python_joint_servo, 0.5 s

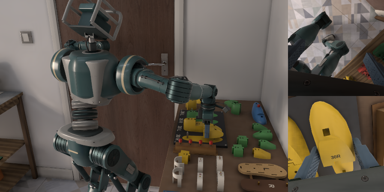R joints 81 120 -101 121 -96 72 -109, 198 -519 52, 0 1 -100, -94 -34 -1, 60. L joints 97 41 -77 142 106 -96 147, 250 120 202, 0 -1 -100, 70 -71 1, 110. Torso joints 343. Base. Camera -978 -927 716, 78 51 -36, 53 -85 -4
right.servo_j([1.419, 2.098, -1.764, 2.111, -1.667, 1.250, -1.895])
right.gripper.move(0.060)
left.servo_j([1.685, 0.709, -1.350, 2.476, 1.852, -1.677, 2.573])
left.gripper.move(0.110)
torso.move(0.343)
base.move(0.000, 0.000, 0.000)

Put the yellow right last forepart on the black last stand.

right.servo_j([1.407, 2.090, -1.799, 2.111, -1.689, 1.207, -1.883])
right.gripper.move(0.047)
